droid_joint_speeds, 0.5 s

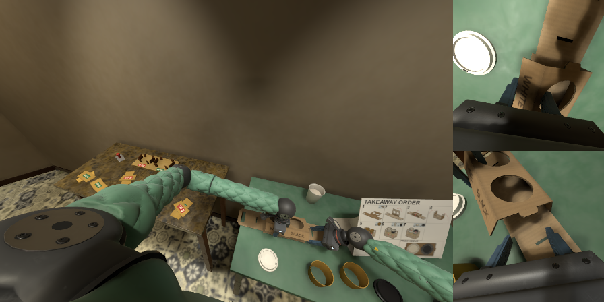R joints 51 55 -90 100 -83 32 -58, 648 -197 32, 7 65 -75, 99 -11 0, 69. L joints 50 28 -87 107 51 -85 3, 575 -20 55, 0 0 -100, 97 22 0, 41. Torso joints 924. Base. Camera 140 36 875, 69 37 -63, 47 -89 -1

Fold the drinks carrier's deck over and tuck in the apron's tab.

[0.28, -0.06, -0.17, 0.01, -0.39, 0.52, 0.09, 0.08, 0.04, 0.30, 0.04, 0.19, 0.07, 0.04, -0.10, 0.17, 0.001, 0.000, 0.000, 0.000]
